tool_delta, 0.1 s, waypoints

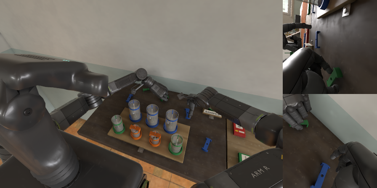R 231 607 520, -9 100 1, 16 0 99, 54, tips 15 -1 124, 15 94 125, 6 44 74, -10 40 66, -22 40 59. L 109 636 650, 47 81 34, -58 0 81, 15, tips 15 -26 124, 15 -68 126, 7 -43 67, -10 -42 59, -22 -40 54. Base. Camera 652, -4 68 74, 100 6 0

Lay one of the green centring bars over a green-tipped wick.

R500500500500500500501t500500500i500500500m500500499r500500500l500500500 L491500489497502495530t500522500i500479500m499500507r500500502l501501504 B500500500
